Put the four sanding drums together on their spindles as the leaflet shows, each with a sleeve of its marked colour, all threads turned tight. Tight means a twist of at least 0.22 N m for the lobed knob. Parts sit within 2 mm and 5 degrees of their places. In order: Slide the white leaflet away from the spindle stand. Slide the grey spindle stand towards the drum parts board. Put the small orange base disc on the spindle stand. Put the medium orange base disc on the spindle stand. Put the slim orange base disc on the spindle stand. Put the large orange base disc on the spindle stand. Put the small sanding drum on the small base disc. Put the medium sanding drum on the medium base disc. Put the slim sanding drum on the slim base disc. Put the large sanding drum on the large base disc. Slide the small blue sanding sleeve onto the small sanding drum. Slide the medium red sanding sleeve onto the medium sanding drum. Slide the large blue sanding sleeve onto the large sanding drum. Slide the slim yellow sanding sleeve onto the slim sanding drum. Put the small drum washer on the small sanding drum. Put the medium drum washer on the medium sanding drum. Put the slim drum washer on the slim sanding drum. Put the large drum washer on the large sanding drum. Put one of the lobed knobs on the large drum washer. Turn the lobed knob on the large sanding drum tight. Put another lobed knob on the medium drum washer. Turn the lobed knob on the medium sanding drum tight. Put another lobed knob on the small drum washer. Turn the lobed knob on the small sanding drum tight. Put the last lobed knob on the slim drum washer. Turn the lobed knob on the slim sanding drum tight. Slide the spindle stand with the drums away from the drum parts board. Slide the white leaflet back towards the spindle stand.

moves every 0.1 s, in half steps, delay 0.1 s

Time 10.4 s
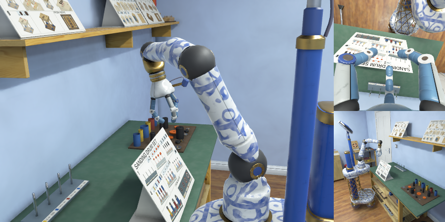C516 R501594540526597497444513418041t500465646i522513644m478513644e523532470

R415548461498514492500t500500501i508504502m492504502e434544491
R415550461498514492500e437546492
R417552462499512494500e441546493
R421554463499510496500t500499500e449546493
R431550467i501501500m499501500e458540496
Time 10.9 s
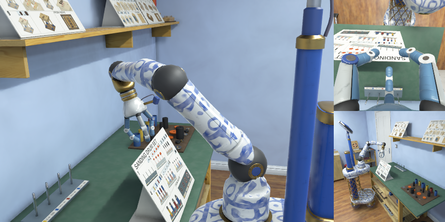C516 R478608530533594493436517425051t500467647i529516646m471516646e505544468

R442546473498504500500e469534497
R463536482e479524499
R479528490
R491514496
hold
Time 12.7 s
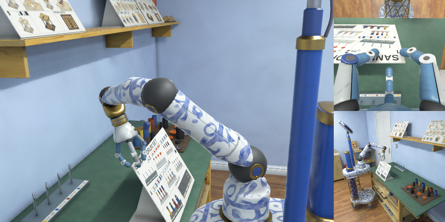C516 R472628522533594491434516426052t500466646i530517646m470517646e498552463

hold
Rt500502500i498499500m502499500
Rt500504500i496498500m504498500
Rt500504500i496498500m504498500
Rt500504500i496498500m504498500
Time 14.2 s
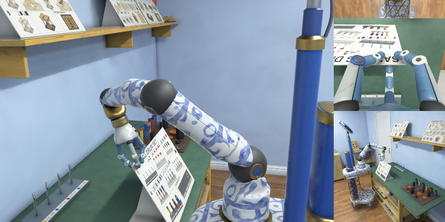C516 R473629522533594491434517426022t500481646i517510647m483510647e498553462

Rt500504500i496498500m504498500
Rt500504500i496498500m504498500
Rt500504500i496498500m504498500
Rt500504500i495497500m504497500
Rt500504500i495497500m505497500
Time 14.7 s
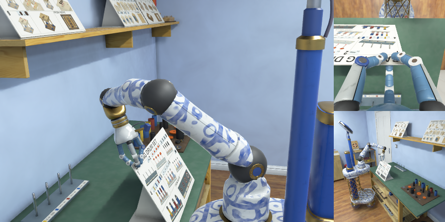C516 R473629522533594491434517426010t500487646i511506647m489506647e498553462

Rt500504501i495497500m501500500
Rt500505500i495497499m500500499
Rt500506499
Rt500510494i487493491m515491491
R500500500t500517488i477487482m526485482
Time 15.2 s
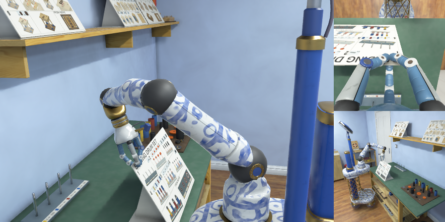C516 R473629522533594491434517426002t500493647i506503647m490506647e498553462

Rt500517488i476487481m526485482
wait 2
Rm525486482
R499500496
R498500490
R497498486i477488482
R495498481
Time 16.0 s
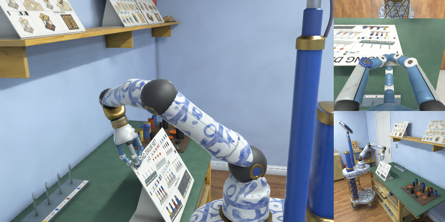C516 R473629521534594491434517426000t500493646i506502646m491504647e498553462

R494498477
R494498473
R493500469
R491500463
R490498457e508500471
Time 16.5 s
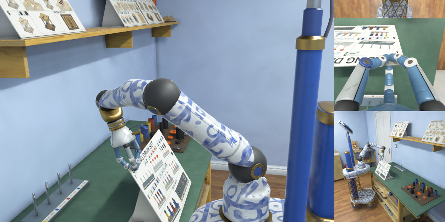C516 R471629514533594492435517426000t500493646i506502646m491505647e500552458

R489498453
R488500449
R487500445
R486498442
R486498440e511502467
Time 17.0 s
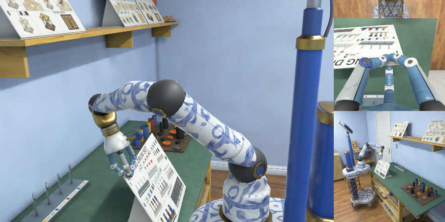C516 R468629500533594492435517426000t500493646i506502646m491505647e503551451

R486498440
R486500440
R486500440
R486498440
R486498440e510508473
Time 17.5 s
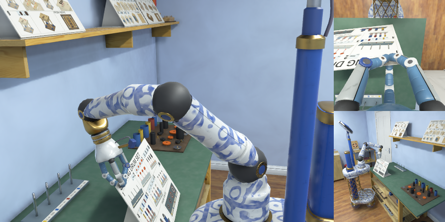C516 R464629486533594492435517426000t500493646i506501646m491505647e506551443

R486498440500500500500
R486500440
R486500442
R484498440
R486498440e507510478
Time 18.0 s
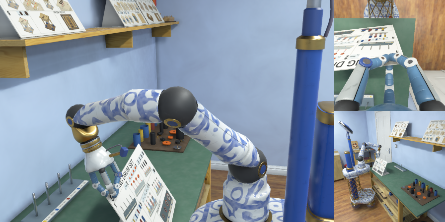C516 R460629470534594493435518426000t500493646i506501646m491505647e509553437

R486498440e505512476
R486500440
R486500442
R486498442
R486498442
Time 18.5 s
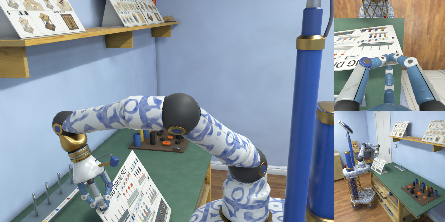C516 R456629452534594493435518426000t500493646i506501646m491505647e510555431

R487498444e500514484
R488500447e500516482
R489500451
R490498457
R491498461
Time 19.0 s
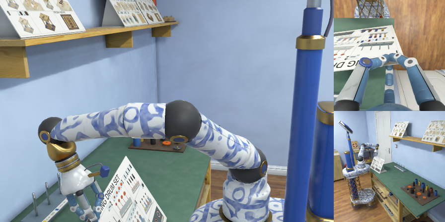C516 R453629439534594493435518426000t500493646i506501646m492505647e510559427

R492498465
R493498471
R494500477
R495500481
R494498485
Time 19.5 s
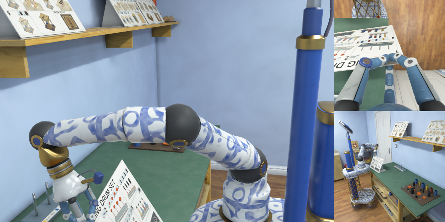C516 R450629430534594493435518426000t500493646i506501646m492505647e510560426

R496498491
hold
R500500498
Rt500513493i482491488m519489488
Rt500504498i493497497m507496497
Rt500499500i501500500m499500500
Rt500499500i501500500
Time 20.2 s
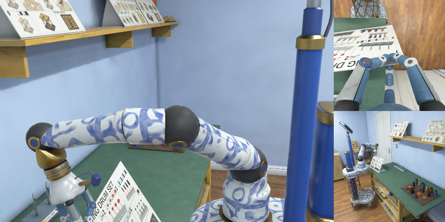C516 R450629428534594492435517426000t500493646i507502647m491505647e509561426

Rt500499499i501501499m499500499
R500498500t500498499i502501499m499500499
Rt500495500i506504500m496502499
Rt500489500i510507500m490505499
Rt500484501i513509501m487508500
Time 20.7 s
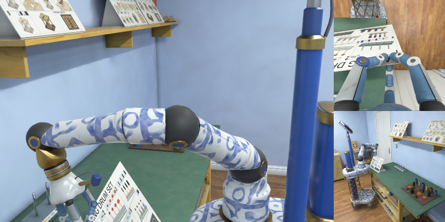C516 R450629428534594492435517426008t500489646i510504646m488507647e509561426

Ri511508500m490506500
Rt500492500
Rt500497500
R498496500
R497492503
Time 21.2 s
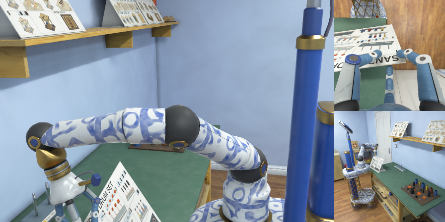C516 R450629428534594492435517426039t500472646i524513646m476514646e509561426

R491482504
R484470504e488506509
R481462505e481504517
R477456506e477496532
R477458507e478492536
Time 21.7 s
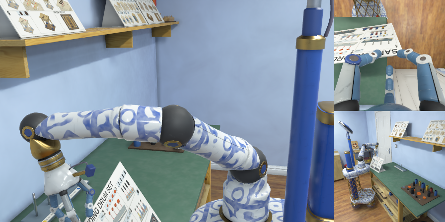C516 R446622429534594493435518426040t500472647i524514646m476514646e507562428

R481466507e480496529
R490480502e488498519
R496492501e496498509
hold
hold
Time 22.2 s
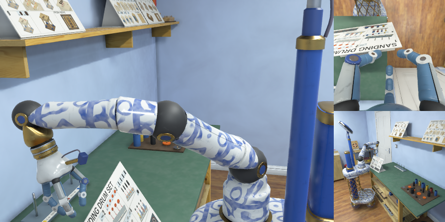C516 R442616430534594493435518426040t500472647i524514646m476514646e503561435

R498500500t500499500i501501500
R488500509498502500500m499500500
R474500519497506503500
R457500535487518507500
R443502544477532514500
R436502552469548524500
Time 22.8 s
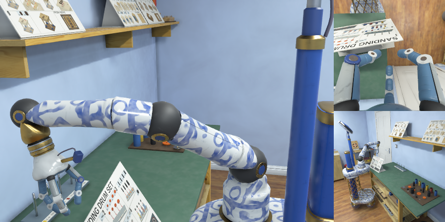C516 R438616432532594489432515428042t500471647i525514647m475514646e499562439

R435504554462560532500e518460531
R437504554462568540500
R436506550467568545500
R437508548473568550500
R437512548479570552500e549460490
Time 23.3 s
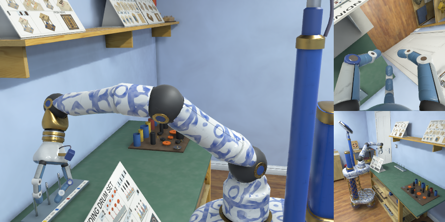C516 R418617446487587453407473476042t500471647i525515647m475514646e503552447

R437516548486570553500e544472479
R437518546492568553500e533486474
R439526547499562548500e513506466
R445532546503552538500e492528459
R459536534504534524500
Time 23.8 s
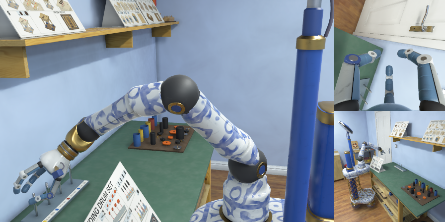C516 R399621458427561469432434532042t500471647i525515647m475514646e510548443

R476534520503518514500
R488522511
hold
hold
hold
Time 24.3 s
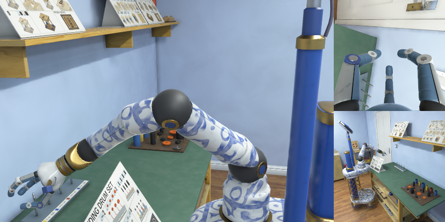C516 R392627464416552483446426540042t500471647i525515647m475514646e506554438

hold
hold
B500495500
B500486500
B500475500
B500465500
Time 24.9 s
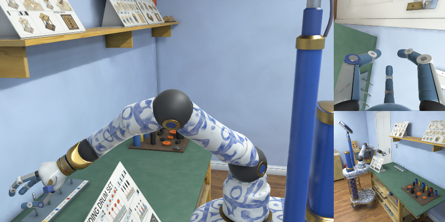C516 R393627466416552483446426540042t500471647i525515647m475514646e507555440

B500457500
B501450500
B501444500
B500440500
B500438500
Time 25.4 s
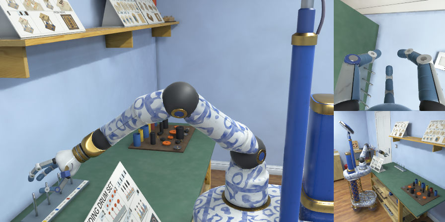C516 R398627489416552483446426540042t500471647i525515647m475514646e512555463

B500437500
B500439499
B500443499
B500449500
B500456500
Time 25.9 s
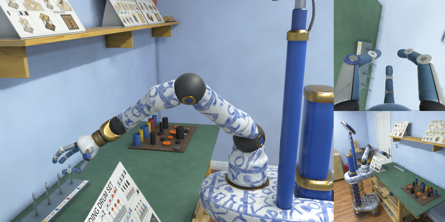C516 R406627521416551483447426540042t500471647i525515647m475514646e520554495

B500464500
B501473500
B500484500
hold
hold
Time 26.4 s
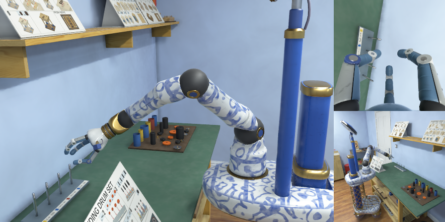C516 R410627538416552483446426540042t500471647i525515647m475514646e524554511

hold
hold
hold
hold
hold
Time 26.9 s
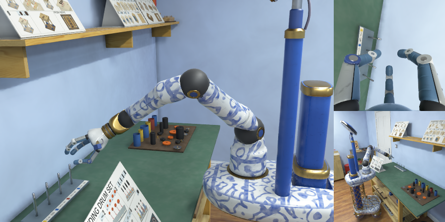C516 R411627538416552483446426540042t500471647i525515647m475514646e524555511

R491506506
R480514513500502500500
R468524522500504500500
R458532531500508498500
R449544537501512498500
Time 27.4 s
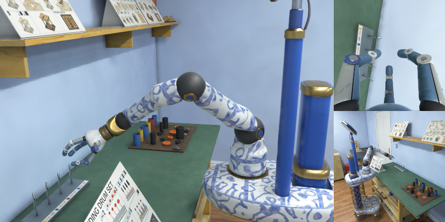C516 R407630540416552485447426541042t500471647i525515647m475514646e520558512

R444552540501516498500
R444558540500518498500
R445560538500518498500
R455558529501516498500
R468554522501512498500
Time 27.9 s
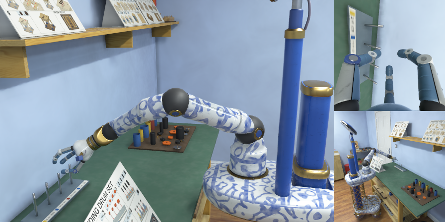C516 R394643550416554495450427547042t500471647i525515647m475514646e508573517

R482544512
R494532508
R499516502
hold
hold
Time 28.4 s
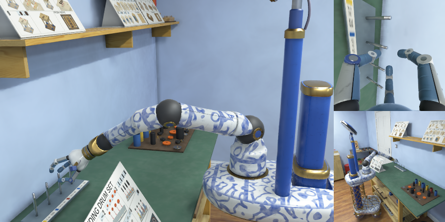C516 R388655554417555501452428550042t500471647i525515647m475514646e503582519

hold
R494510499498502500500
R487520499
R481532498
R477538499
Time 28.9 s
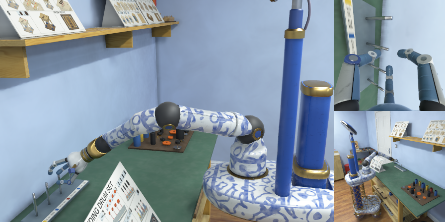C516 R386658554417555501453428551042t500471647i525515647m475514646e502584520

R473542500
R473544500
R473544500
R473544500
R473544500
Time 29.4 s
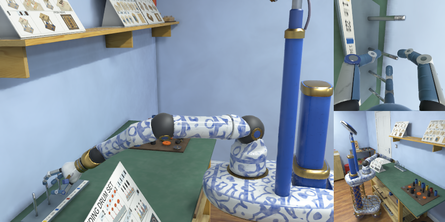C516 R379668554417555501453428551042t500471647i525515647m475514646e498595525

R472542503t500503500i498499500m502499500
R473542500t500505500i496498500m504498500
R476538502t500505500i496498500m504498500
R480532501t500501500i499499500m501500500
R484522502t500506498i492495497m508496497
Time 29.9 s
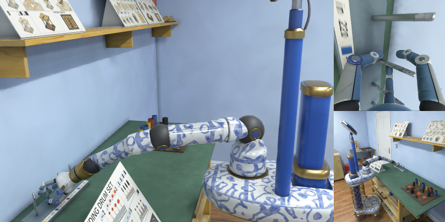C516 R372681554417555501453428551034t500476647i522513647m478512646e495608534

R492510500t500501500i498499500m502499500
Rt500504499i495497498m505497498
Rt500509497i490494496m510494496
R500500500t500501501i500500501m500500501
Rt500501502i500500503m500500503
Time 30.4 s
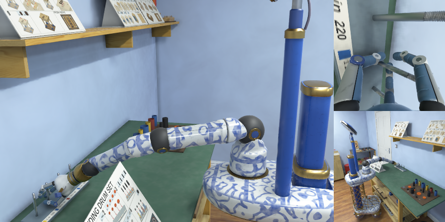C516 R370683554417555501453428551015t500484644i513508643m487508643e495613538

Rt500500502i501501503m499501503
Rt500504501i497499501m502499501
Rt500505500i495497500m504497500
Rt500505500m504497500
Rt500506500i495497500m504497500
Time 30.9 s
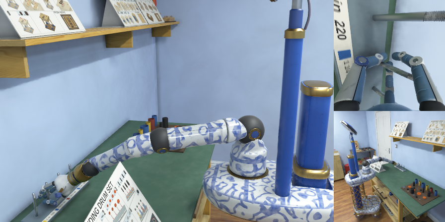C516 R370683554417555501453428551013t500486647i512507647m487507647e495613538

Rt500505500i495497500m505498500
Rt500506500i495497500m505498500
Rt500506500i495497500m505497500
Rt500505499m505497499
Rt500506497i493496496m506496497
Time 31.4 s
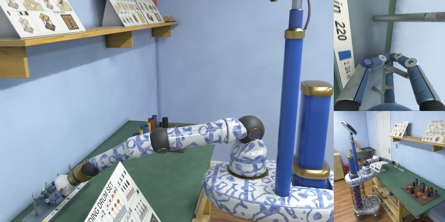C516 R370683554417555501453428551001t500492648i507504648m492505647e495613538

Rt500514492i484490489m516491490
Rt500523485i473484477m527485478
Rt500518489i479487484m521488485
Rt500511494i487493492m511493492
Rt500504498i495498498m504497498
R500498502500498500500i495498497m503497497
Rm504497497
hold
Rt500509495i489494494m510494494
Rt500518488i478488483m521487484
Rt500521486i475486479m524485480
Rt500514491i483491487m516490488
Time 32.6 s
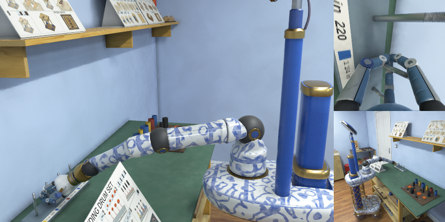C516 R370683554417555500453428551000t500494646i505503646m494503646e495613538

Rt500507496i492496495m508495495
R503500503t500503498i497499498m502498498
R507500504t500503498
R510500506501498498500t500507496i491496495m508494495
R514500507t500517489i479489484m520488485
R517498510501496498500t500526481i470484472m529483473
R522498513501494498500i471484472
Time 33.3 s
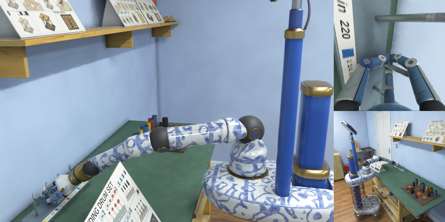C516 R372683554417556499452428550000t500493646i505503646m493502646e495612536

R527500518501494496500
R536498522501494496500i471483474m529483474
R541496527501494496500t500525483i471482473
R546496530501494496500m530483473
R549498532503494493500
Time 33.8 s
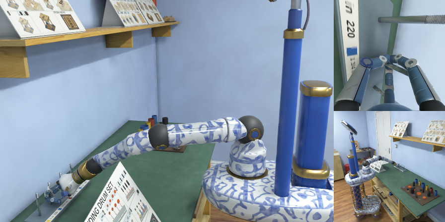C516 R376683554418557494447429547000t500495645i504504645m494503646e495607535

R551498535503492493500i471481473
R556498536503490493500i470481473m531482473
R559498540503490493500t500525483
R561498539502490491500e503476495
R563498541504490491500e501476498
